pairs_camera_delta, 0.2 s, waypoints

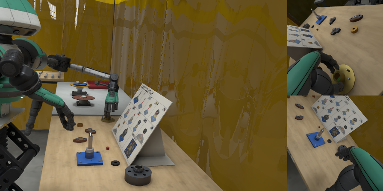R -282 97 793, -9 98 20, 72 -7 69, 96, tips 15 -12 123, 21 106 124, 4 106 125, -13 107 122, -28 104 102. L -209 112 1574, -9 98 20, -2 -20 98, 34, tips 15 -22 125, 24 -71 126, 6 -71 125, -10 -40 66, -21 -39 59. Base. Camera 1337, 9 -98 -20

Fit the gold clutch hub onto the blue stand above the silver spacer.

R: position x=+0 y=+0 z=+0 rotation rx=+0.3 ry=+0.6 rz=+0.2 thumb thumb_x=+0 thumb_y=+0 thumb_z=+0 index index_x=+0 index_y=+0 index_z=+0 ring ring_x=+0 ring_y=+0 ring_z=+0 | L: position x=+0 y=+6 z=+1 rotation rx=+0.0 ry=+0.0 rz=-0.1 grip=-9 thumb thumb_x=+0 thumb_y=-5 thumb_z=+0 index index_x=+0 index_y=+6 index_z=+0 middle middle_x=+0 middle_y=+5 middle_z=+0 ring ring_x=+0 ring_y=+0 ring_z=-1 little little_x=+0 little_y=+0 little_z=+0 | base forward=+0 left=-1 turn_left=-0.1
